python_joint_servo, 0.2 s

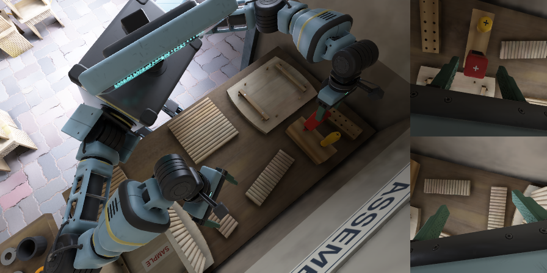R joints 148 60 -82 121 -91 92 -119, 503 -265 295, 53 3 -85, 2 -100 -3, 110. L joints 140 19 -91 55 99 -89 10, 687 145 248, 21 -12 -97, -47 -88 1, 66. Torso joints 308. Base. Camera 497 -289 880, -20 27 -94, 89 44 -6
right.servo_j([2.584, 1.049, -1.431, 2.118, -1.594, 1.599, -2.076])
right.gripper.move(0.110)
left.servo_j([2.451, 0.324, -1.583, 0.966, 1.725, -1.560, 0.171])
left.gripper.move(0.066)
torso.move(0.308)
base.move(0.000, 0.000, 0.000)

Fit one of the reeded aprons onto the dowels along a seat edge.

left.servo_j([2.466, 0.325, -1.617, 0.970, 1.752, -1.544, 0.171])
